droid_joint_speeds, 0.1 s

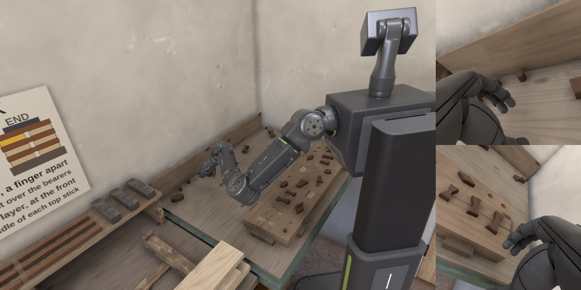R joints -11 54 -8 139 42 -65 14, 371 -211 154, 4 2 -100, 86 50 4, 50, tips 13 8 104, 20 70 105, 5 71 106, -9 34 56, -18 33 50. L joints -16 47 18 101 15 -78 79, 392 572 93, 16 -2 -99, -21 -98 -1, 39, tips 13 -13 104, 20 -65 105, 6 -65 105, -8 -34 56, -18 -33 50. Torso joints 801. Base. Camera -684 523 837, 88 -2 -47, -8 -99 -11

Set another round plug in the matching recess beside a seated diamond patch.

[0.00, 0.00, 0.00, 0.00, 0.00, 0.00, 0.00, 0.37, 0.000, 0.000, 0.000, 0.000, 0.000, 0.000, 0.000, 0.000, 0.000, 0.000, 0.000, 0.000, 0.000, 0.000, 0.000, 0.41, -0.03, -0.06, -0.61, -0.21, 0.02, 0.23, 0.51, 0.000, 0.000, 0.000, 0.000, 0.000, 0.000, 0.000, 0.000, 0.000, 0.000, 0.000, 0.000, 0.000, 0.000, 0.000, 0.000, 0.000, 0.000, 0.00]
